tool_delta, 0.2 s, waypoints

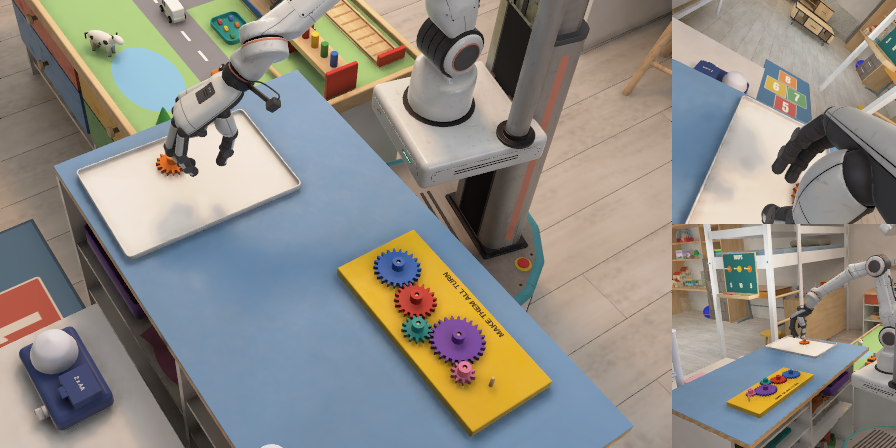R -190 1360 1296, 2 100 -1, -95 1 -32, 39, tips 21 36 177, 33 96 178, 9 96 178, -14 57 94, -30 55 85. Camera 1455, 4 77 64, 100 -5 0

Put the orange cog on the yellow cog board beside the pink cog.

R453527507499499502499t500501500i500500500m500499500r500500500l500500500
